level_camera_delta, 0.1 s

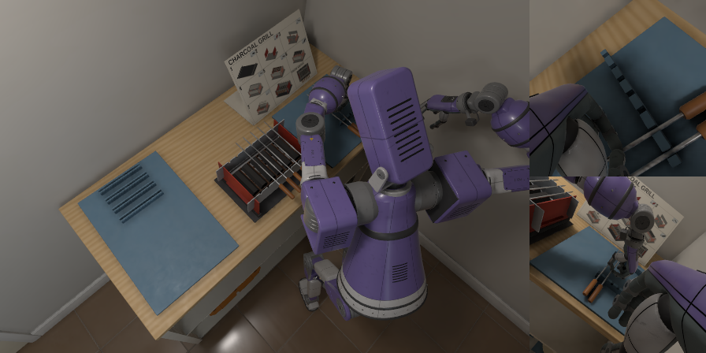R 575 970 714, 0 100 0, -75 0 66, 28, tips 15 25 124, 23 69 125, 6 68 125, -10 40 66. L 327 1188 930, -25 94 -24, -68 -34 -65, 0, tips 18 -37 106, 19 -51 108, 6 -44 69, -10 -41 62. Base. Camera 1222, 1 89 46, 100 -1 0

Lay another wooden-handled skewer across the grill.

R500500500500500500501t500500500i500500500m500500500r500500500 L499459498500500500500t501493497i502508495m500500498r500500499 B500500500
